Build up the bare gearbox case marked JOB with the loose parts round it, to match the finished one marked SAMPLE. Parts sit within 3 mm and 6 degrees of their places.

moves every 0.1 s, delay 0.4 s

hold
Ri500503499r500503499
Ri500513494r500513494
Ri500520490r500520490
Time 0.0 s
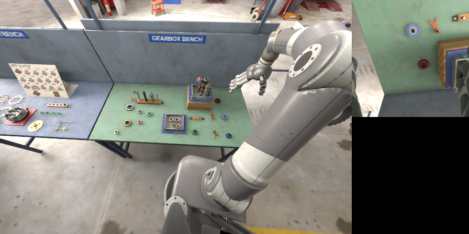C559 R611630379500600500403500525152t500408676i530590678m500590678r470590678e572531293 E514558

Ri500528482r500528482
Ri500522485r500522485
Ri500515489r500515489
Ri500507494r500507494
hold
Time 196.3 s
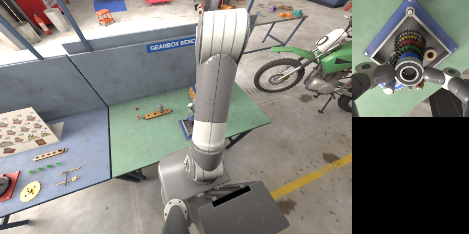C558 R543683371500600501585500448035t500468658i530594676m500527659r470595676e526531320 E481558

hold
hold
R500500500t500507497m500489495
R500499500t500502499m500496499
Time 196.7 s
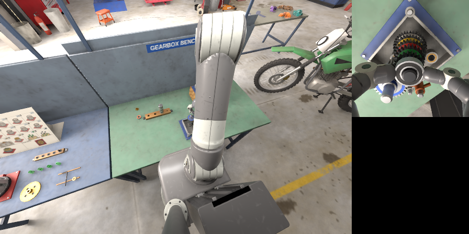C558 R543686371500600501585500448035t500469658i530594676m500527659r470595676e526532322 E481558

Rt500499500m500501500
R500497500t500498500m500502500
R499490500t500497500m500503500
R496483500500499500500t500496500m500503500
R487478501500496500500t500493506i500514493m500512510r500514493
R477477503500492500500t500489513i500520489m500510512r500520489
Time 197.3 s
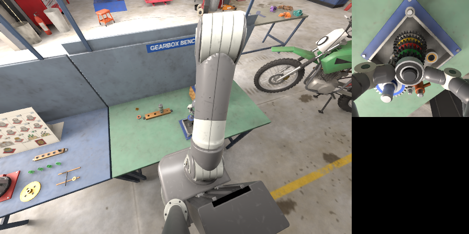C558 R543685371500600501585500448038t500467658i530594676m500529660r470595676e526532322 E481558

R464483506500487500500t500490513i500522486m500508510r500522486
R454490507499484500500i500516489m500505506r500516489
R450494507499483500500i500512491r500511491
R449496508500483501500t500498502r500507494
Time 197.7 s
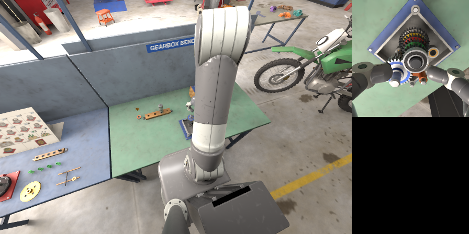C558 R537676372500600501589501454055t500460663i530605671m500539668r470606671e523527314 E481558

R449498507500483501500t500501500i500503497
R449499507500482500500t500503498i500501499r500505496
R449502507500482500500i500501499
R449504507500483501500t500501499
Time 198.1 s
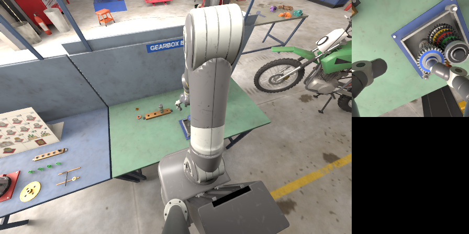C558 R516673375500600501597500478068t500453673i530623658m500544674r470621661e517527312 E481558

R450505507500483501500r500501499
R450506507500483501500
R449506507500483500500e484512514
R449506507500482500500e484513514
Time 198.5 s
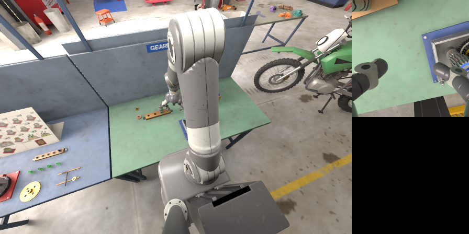C558 R493673378500600500600500505066t500455671i530624657m500544674r470625657e509530315 E481558

R450506507500482501500e481514512
R450506507500483501500e480516511
R449506507500483501500
R450508507500483501500
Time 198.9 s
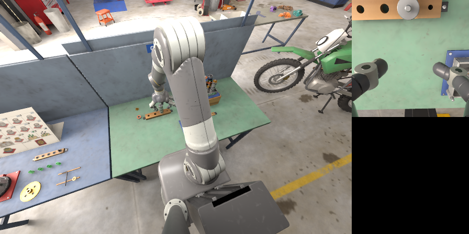C558 R471676382501600500595500531066t500455672i530625657m500544674r470625657e501535321 E481558

R452513507501483500500
R455519507501484500500
R459528505500486501500
R464535505500488501500
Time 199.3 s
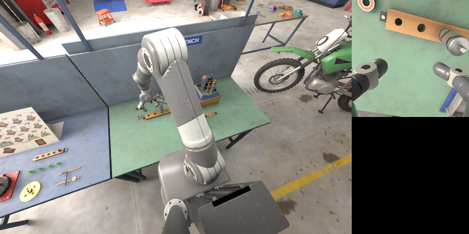C558 R449679385500600499583500555066t500455672i530625657m500544674r470625657e492543326 E481558

R468538505501489501500
R471536504501490501500
R478528502501493501500
R486518502501496501500
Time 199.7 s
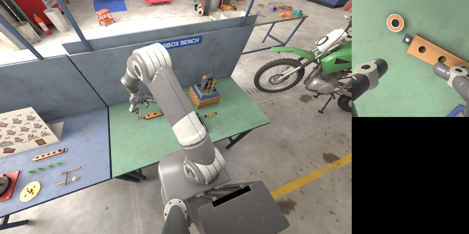C558 R430691388501600499569500573066t500455672i530625657m500544674r470625657e480557333 E481558

R494508502501498501500
hold
hold
R501500500
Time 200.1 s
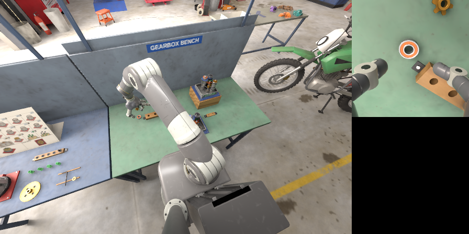C558 R420703389501600499560500580066t500455672i530625657m500544674r470625657e473569337 E481558

R501502500t500502496m500496494
R501508500t500505492m500495492
R501516500m500495492
R500522500t500504494m500496493
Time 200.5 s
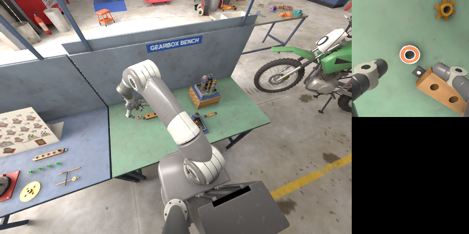C558 R419704389500600500559500580066t500455672i530625657m500544674r470625657e473570337 E481558

R500525500t500502496m500495493
R501525499t500501497m500495495
R501521500t500501497m500496498
R500515500t500502497m500495500
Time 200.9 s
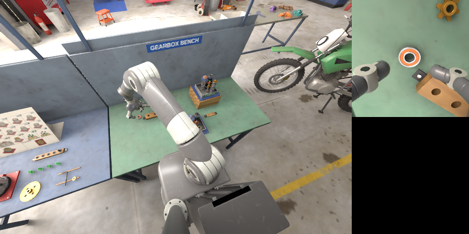C558 R420710389500600500560500580054t500460664i530625657m500537665r470625657e471574339 E481558

R500510500t500503498m500495500
R501506500t500503500m500495500
Rt500503501m500495501
Rt500503501m500496501
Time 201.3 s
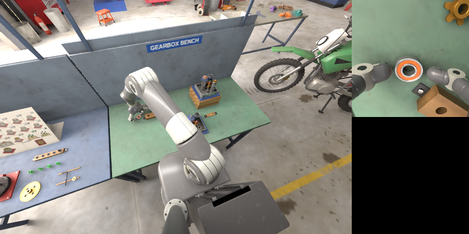C558 R420719389500600500559500580045t500463658i530625657m500532660r470625657e470580341 E481558

Rt500505501m500500501
Rt500503500m500498500
Rt500506498i500495504m500492497r500496504
Rt500509497i500493506m500486494r500493506
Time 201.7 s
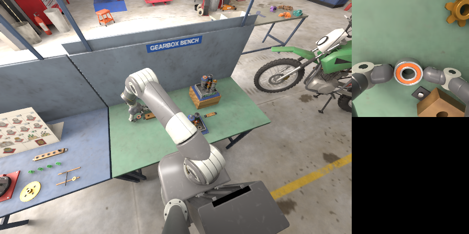C558 R419720389500600500559500580037t500467658i530625657m500527659r470625657e469580341 E481558

Rt500510497i500493506m500485494r500493506
Ri500492506m500485494r500492506
Rt500510497i500492506r500492506
R501503499i500492506r500492506
R500500498i500492506r500492506
R500496498
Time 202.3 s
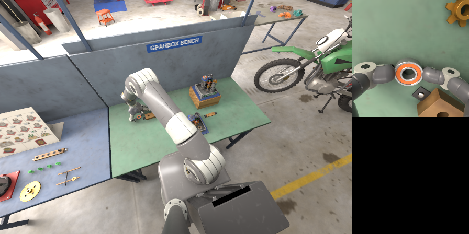C558 R420720389500600500559500580034t500468657i530621661m500525659r470621660e469580341 E481558

R501487498i500492506r500492506
R503477498i500492505r500492505e512482501
R511466498499499501500i500492505r500492505
R520458497i500492505r500492505
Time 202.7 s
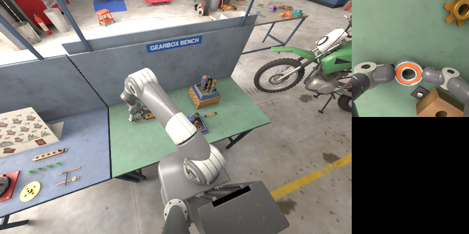C558 R420719389501600501559499580034t500468657i530616664m500525659r470616664e469579340 E481558

R528456495499498500500i500492505r500492505
R532458494499497500500
R534459494
R535460494499498499500
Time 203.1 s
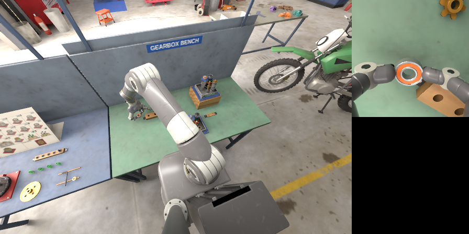C558 R423708388500600501559500581034t500468657i530606671m500525659r470607670e476568338 E481558

R537463493499497499500
R540469493499497499500
R546480492499497499500
R550490491499497499500
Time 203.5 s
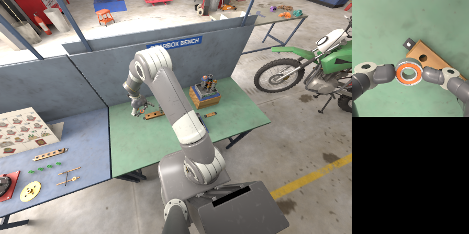C558 R437690386499600500556500583034t500468657i530600675m500525659r470600675e488550332 E481558

R552496490500497499500
R552498491500496500500
R553499490499496500500
R553499491499497499500
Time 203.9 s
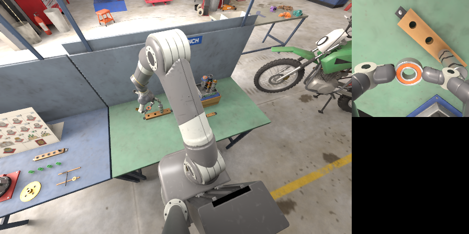C558 R456679382499600500552500585034t500468657i530599675m500525659r470600675e500539326 E481558

R552499491500497499500
R552499490500497500500
R552499490499497500500
R553499491499497499500
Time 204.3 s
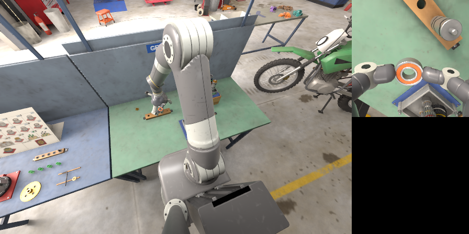C558 R479678378499600500547500588034t500468657i530599675m500525659r470600675e512533321 E481558

R552499491500497499500
R551499490500496499500e524495490
R548498491
R544499492499498500500
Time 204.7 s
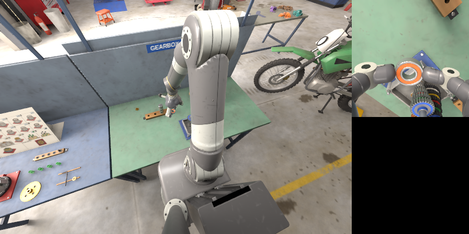C558 R502677374499600500543500590034t500468657i530599675m500525659r470600675e522529317 E481558

R531499494499498500500
R519499496499498499500
R509499498500499499500
R503500500
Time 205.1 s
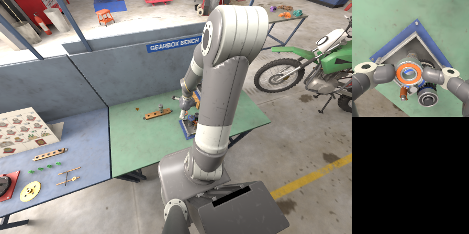C558 R524677369499600500538500592034t500468657i530599675m500525659r470600675e532527312 E481558

hold
hold
hold
hold
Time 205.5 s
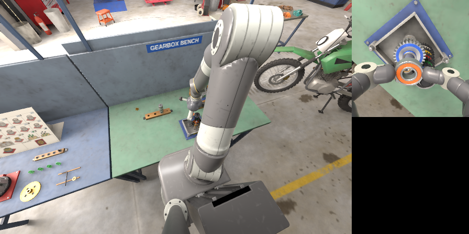C558 R531677368499600500536500593034t500468657i530599675m500525659r470600675e534526311 E481558

R499504499
R498508499
R499509500
R500509500501500500500
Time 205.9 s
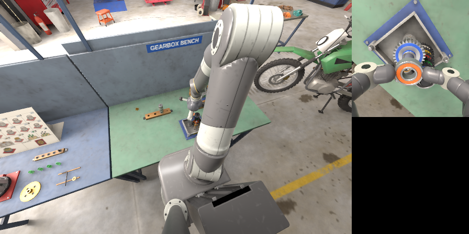C558 R531677368500600500536500593034t500468657i530599675m500525659r470600675e534526312 E481558

R500511500
R500513500
R500512500
R500509500
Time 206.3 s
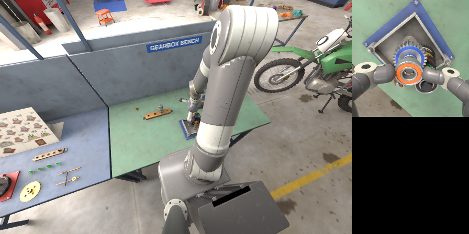C558 R531681368500600500536500593034t500468657i530599675m500525659r470600675e534528315 E481558

hold
hold
Rt500507498m500489496
R500500500t500502499m500496499
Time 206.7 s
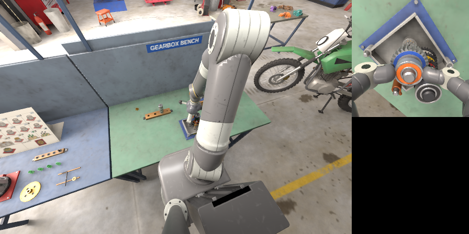C558 R531686368500600500536500593034t500468657i530599675m500525659r470600675e534530319 E481558

R500499499t500499500m500501500
R499497500t500498500m500502500
R499490501t500497500m500502500
R497483502t500495500m500503499
R488480505t500493506i500512492m500513510r500512493
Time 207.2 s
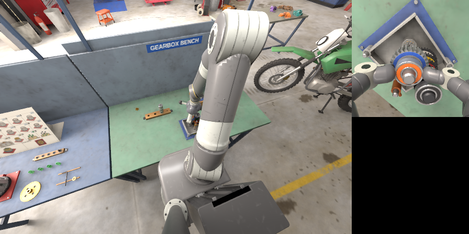C558 R531686368500600501536500593035t500468657i530599675m500526659r470600675e534530319 E481558

R478482511t500490512i500518488m500510510r500515491
R466490518t500493511i500519487m500510510r500513491
R457497522i500514489m500505505r500508494
R454500524t500498503i500509493r500505496
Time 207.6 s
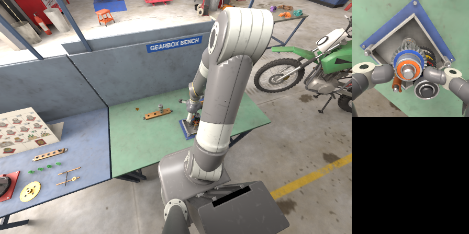C558 R530680368500600501536499593042t500464657i530600675m500529659r470600675e533528314 E481558

R454500524t500500501m500501501r500507494
R453500524t500499500i500503497
R453500524t500501499
R453500524r500506495
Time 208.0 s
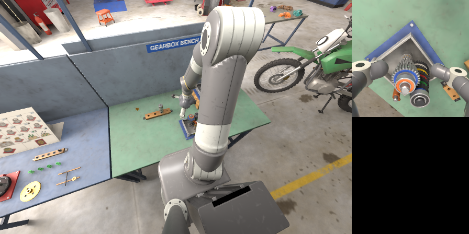C558 R514677376500600500536500593063t500456669i530620661m500542671r470612667e526530318 E481558

R453500524t500501499
R454500523r500506495
R458500522
R467500517r500505496
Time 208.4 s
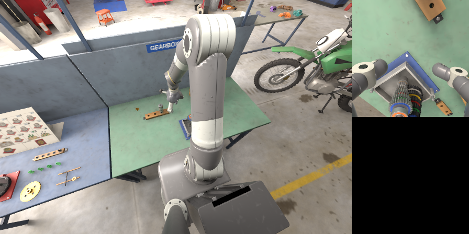C558 R493677387500600500536500593065t500455670i530624658m500543672r470614666e517535326 E481558

R479500511
R490499505r500505496
Rr500505496e503501503
Rr500505496
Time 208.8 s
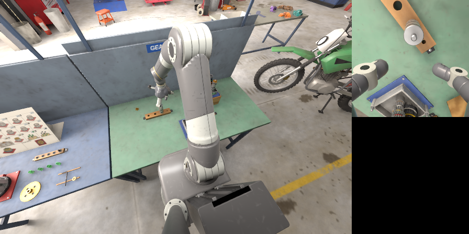C558 R474677397500600500536500593064t500456670i530624657m500543672r470616665e508542333 E481558

Rr500505496
R500502500t500502498m500496494
R500508500t500505492m500495492
R500517500499500500500m500495492
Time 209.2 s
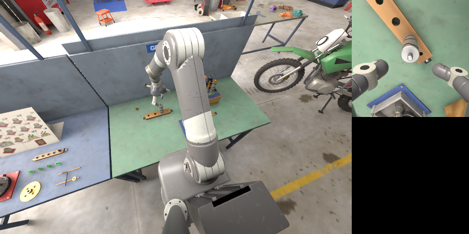C558 R470677400500600500536500593063t500456669i530624657m500543672r470621661e507543334 E481558

R500524500m500496493
R500527501t500501497m500495496
R501526500t500501498m500495498
R501522500t500501497m500496499
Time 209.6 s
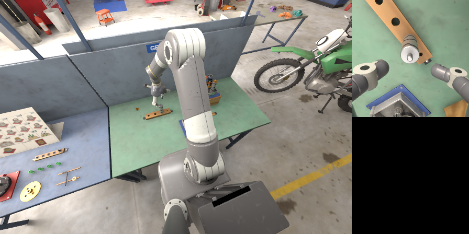C558 R470679400500600500536500593055t500459666i530624657m500538666r470623658e507545336 E481558

R501516500t500502498m500494499
R500510500t500503499m500494500
R500505500t500504500m500495500
Rm500495500
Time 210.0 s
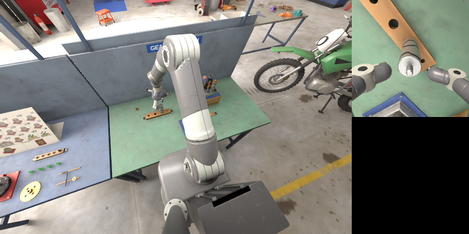C558 R470691400500600499536501593047t500462660i530624657m500532661r470623659e505551341 E481558

Rm500495500
Rt500506500m500498500
Rm500501500
Rt500501500m500499499
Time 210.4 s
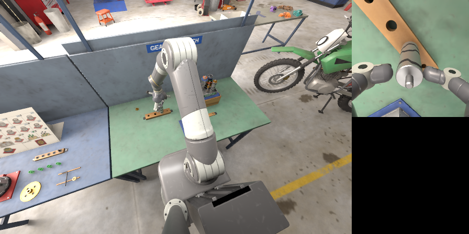C558 R470695400500600500536501593038t500466658i530624657m500526660r470623659e504553342 E481558

Rt500504498i500498502m500488495r500499500
Rt500510495i500496504m500478489r500496503
Rt500515493i500493506m500474486r500493506
Ri500492506r500494505
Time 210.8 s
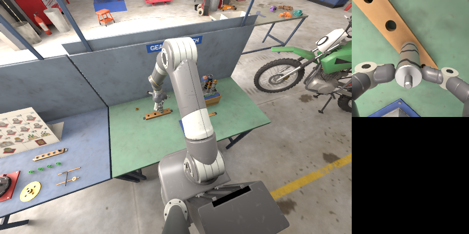C558 R470695400500600500536500593033t500470658i530624657m500526661r470623659e504553342 E481558

R500498499t500516493i500492506m500475487r500495504
R500492499i500492506r500495503
R501483500i500492505r500496503
R503471499i500492505r500497502
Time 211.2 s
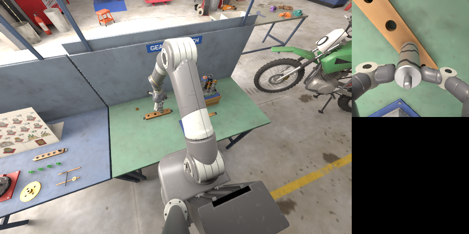C558 R470695400500600500536500593029t500470657i530619661m500522660r470615665e504553342 E481558

R507462496i500492505r500495503
R518464491i500492505m500475486r500498501
R529470485i500492505r500498501
R538475481i500491504r500497502
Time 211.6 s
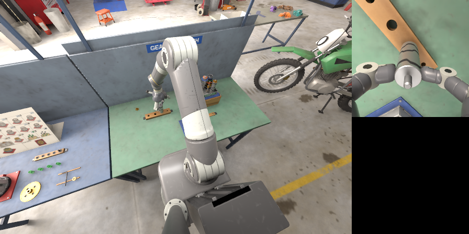C558 R470690399500600500536500593029t500470658i530609668m500522660r470610669e506549339 E481558

R543476478
R545477476
R545477476i500499501r500499500
R544477477
